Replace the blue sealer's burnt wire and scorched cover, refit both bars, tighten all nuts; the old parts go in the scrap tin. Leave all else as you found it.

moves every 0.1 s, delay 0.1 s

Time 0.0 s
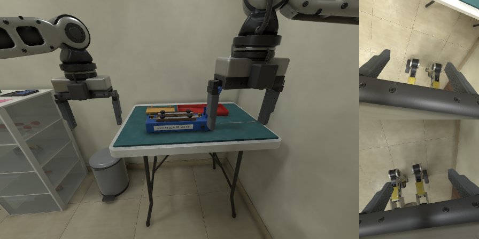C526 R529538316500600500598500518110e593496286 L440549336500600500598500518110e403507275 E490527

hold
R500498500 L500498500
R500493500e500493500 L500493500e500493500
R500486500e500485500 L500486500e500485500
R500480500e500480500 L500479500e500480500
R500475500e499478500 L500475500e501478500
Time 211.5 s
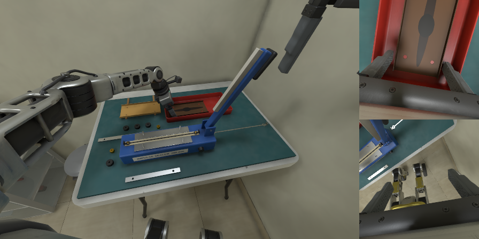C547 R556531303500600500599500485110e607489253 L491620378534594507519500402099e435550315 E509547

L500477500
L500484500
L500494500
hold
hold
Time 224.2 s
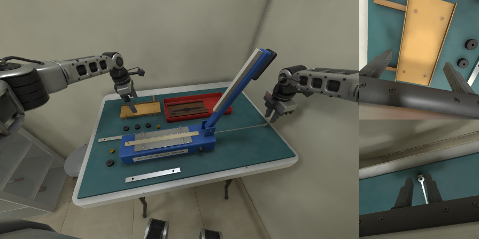C547 R600616357515599503519500402026e594536288 L443613379515599503519501402104e414543310 E509547

R499516500
R499509500
R500503500
hold
hold
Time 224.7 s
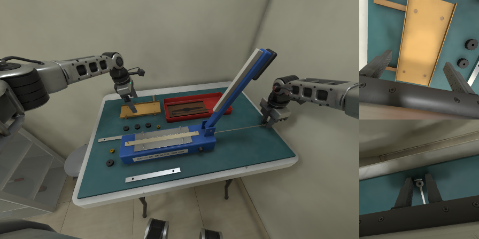C547 R599624356515599503519500402026e592541288 L443613379515599503519500402104e414543310 E509547

R500500500500500500475
hold
hold
hold
R500500500
R500497500
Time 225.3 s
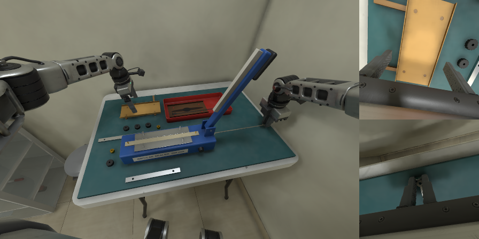C547 R599624356515599503519500402013e592541288 L443613379515599503519500402104e414543310 E509547

R500493500
R501489500
R500485500
R498473501
R496460502500501500500
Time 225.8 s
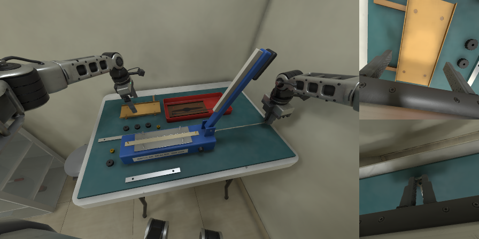C547 R599616356515599503520500402013e595536287 L443613379515599503519500402104e414543310 E509547

R490451504500503500500
R482447507500504500500e493469502
R472450510500505500500
R465455512500507500500
R459459513500507500500
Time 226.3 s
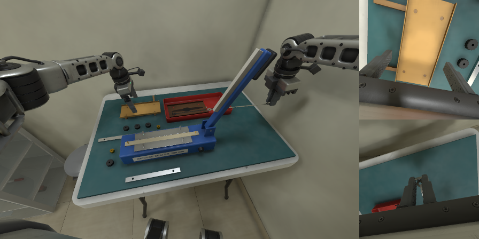C547 R589591360515599502513500401013e592523288 L443613379515599503519500402104e414543310 E509547

R456461513500505500500
R453464511500504500500
R451468508500504500500
R448474504500503500500
R446479499500502500500
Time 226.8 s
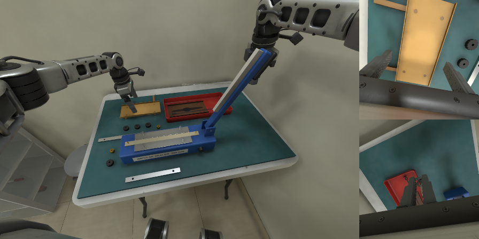C547 R561570365515599501503500400013e571515295 L443613379515599503519500402104e414543310 E509547

R444487492
R444495485
R446503478
R450510472499498501500e494489497
R456517466499495501500
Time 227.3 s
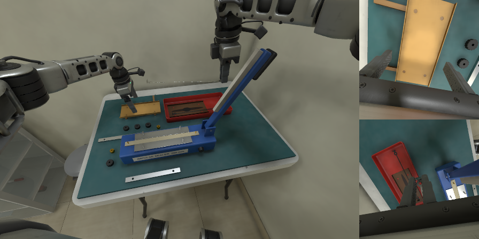C547 R531569356515599501503500400013e563509295 L443613379515599503519500402104e414543310 E509547

R462522461500494500500
R470527458500493500500
R478531457500492501500
R486539464499493501500
R491544474499495500500
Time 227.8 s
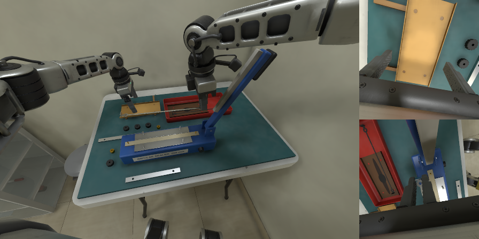C547 R517585335515599503516501401013e566509295 L443613379515599503519500402104e414543310 E509547

R495542486499497500500
R498534494
R500523498
R500513500
R500507500
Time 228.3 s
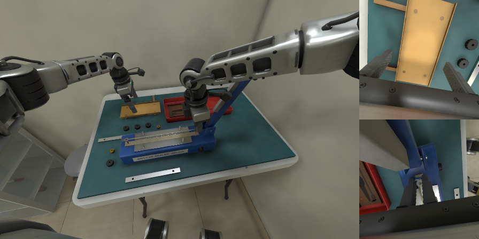C547 R515601330515599503519500402013e564516297 L443613379515599503519500402104e414543310 E509547

R500505500
R500503500
hold
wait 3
R499501501
R500502501
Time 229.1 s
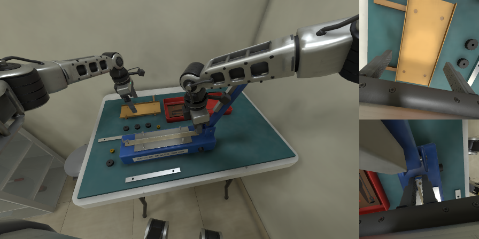C547 R515602331515599503519500402013e564517297 L443613379515599503519500402104e414543310 E509547

R500504500
R500505500
R500505500
R500504500
R500504500
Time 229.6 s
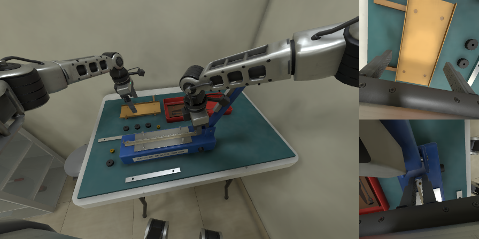C547 R515605331515599503519500402013e564519298 L443613379515599503519500402104e414543310 E509547

R500504500
R500503500
hold
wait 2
R500500500500500500511
hold
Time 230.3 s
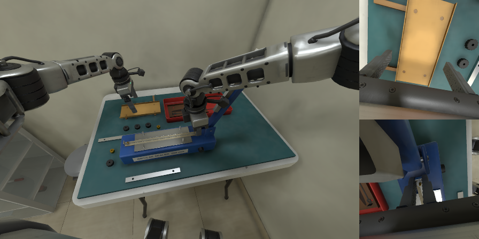C547 R515606331515599503519500402013e563520298 L443613379515599503519500402104e414543310 E509547

hold
hold
R500498500e498495499
R500495500
R500491500
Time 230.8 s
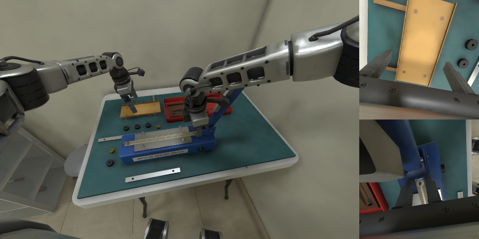C547 R515605331515599503519500402024e563518298 L443613379515599503519500402104e414542310 E509547

R500487500
R501479499
R502467497500499500500
R506457493500498501500
R512452485500497501500
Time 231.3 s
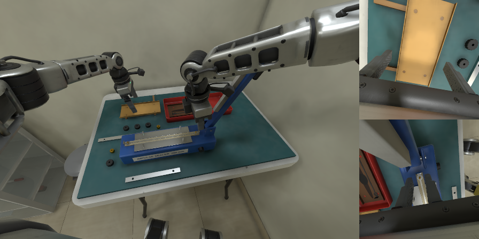C547 R516590329514599503520500402024e567509295 L443613379515599503519500402104e414542310 E509547

R520452479499496502500
R527456473499495502500
R533460472499494503500
R536462474499494503500e543483467
R541464479498496503500e542489465
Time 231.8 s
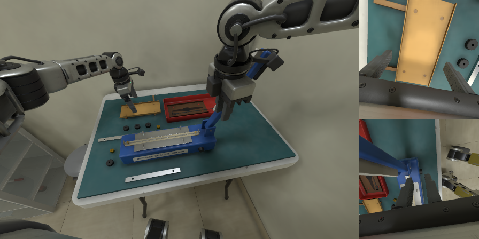C547 R531566316509600504530501404024e589497280 L443613379515599503519500402104e414543310 E509547

R545466486498497503500e541496464
R548470496498499503500e536502467
R550475506498500503500e530507472
R551481517498502503500e522509480
R550487527499504503500
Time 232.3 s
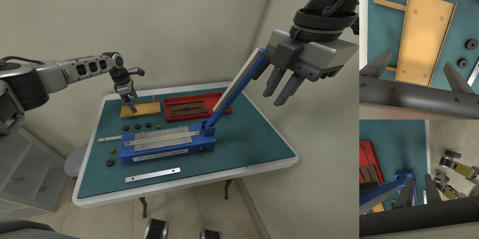C547 R557551316502600501531501405024e607498264 L443613379515599503519500402104e414543310 E509547

R547493534499505502500
R545497538499505501500
R542499539500505500500
R537501536500505499500
R530502530500504499500
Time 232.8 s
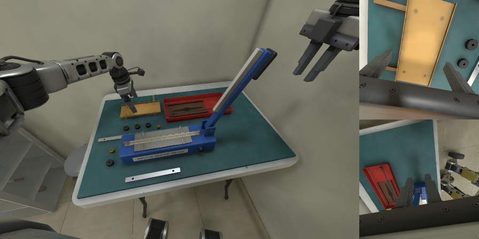C547 R581549335499600500522500402024e606503268 L443612379515599503519501402104e414542310 E509547

R522502524501503499500
R513501515
R505501507
hold
R500500500500500500500
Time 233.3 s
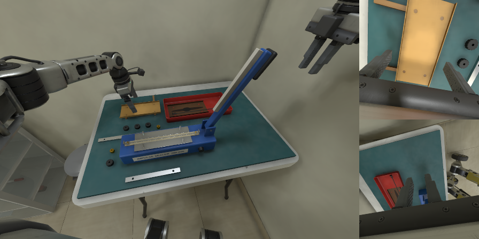C547 R587549342500600500520500402024e604504272 L443613379515599503519500402104e414542310 E509547

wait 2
L500511499
L500522499
L500524499
L500518500
L500510500
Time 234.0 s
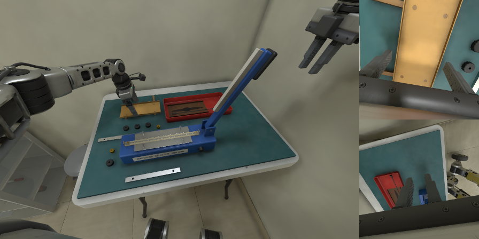C547 R587549342500600500520500402024e604504272 L443620379515599503519500402104e415546310 E509547

hold
hold
hold
L499500500499500500482
hold
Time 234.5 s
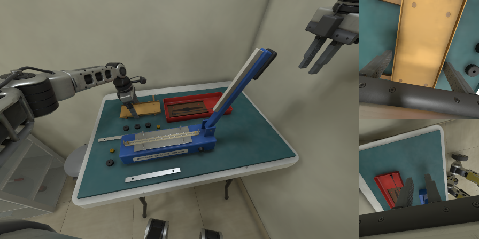C547 R587549342500600500520500402024e604504272 L443622379515599503519500402101e416548310 E509547

hold
hold
L500496500
L500489500
L502479498
L505469493e486480498
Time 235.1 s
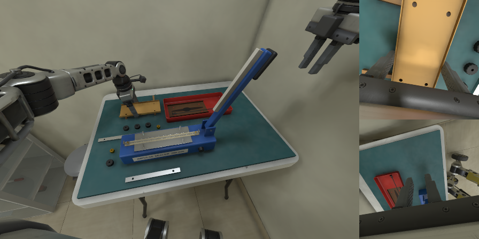C547 R587549342500600500520500402024e604504272 L443619379515599503519500402090e415545310 E509547

L511466483
L520470469
L526476459
L529478455
L529480454e484486491
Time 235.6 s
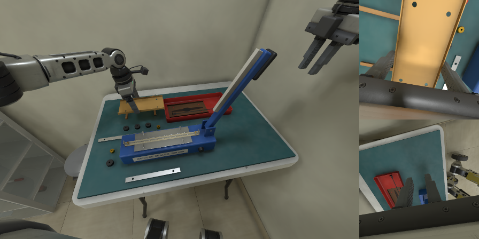C547 R587549342500600500520500402024e604504272 L453603364515599503519500402090e402536304 E509547

L529482454
L530486453
L530490452
L529494452
L527496454
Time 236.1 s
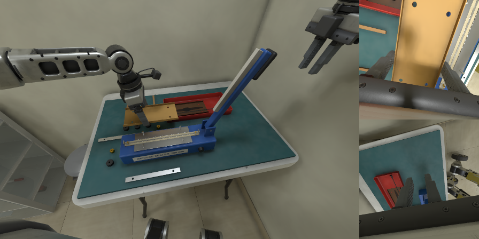C547 R587549342500600500519500402024e604504272 L468595339515599503519500402090e398532302 E509547

L523502462e505497504
L516510473
L509514485
L503513494
L501508499
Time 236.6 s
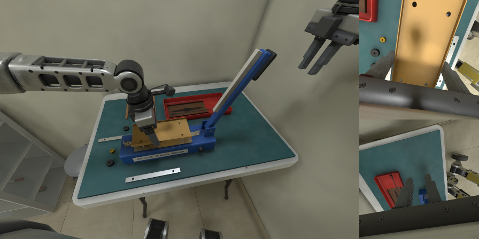C547 R587550342500600500520500402024e604505272 L477599323515599503519500402090e401533303 E509547

hold
L500501500
hold
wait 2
L501501501
L501501502
